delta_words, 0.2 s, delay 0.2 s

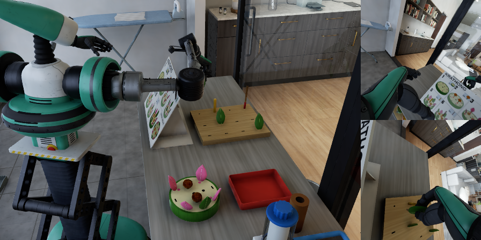R 84 665 1373, 13 94 -33, 50 22 83, 2, tips 15 36 125, 24 54 125, 6 54 126, -10 42 58, -22 41 52. L -391 543 1499, 80 51 -30, -34 -2 -94, 96, tips 15 12 123, 21 -106 124, 4 -106 125, -13 -107 122, -28 -104 102. Base. Camera 867, -1 54 84, 100 3 0

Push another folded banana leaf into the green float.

R right 1 tipaway 0 close 2t501508498i499495498m500496498r500500500l500500500 L right 0 tipaway 0 B498500495
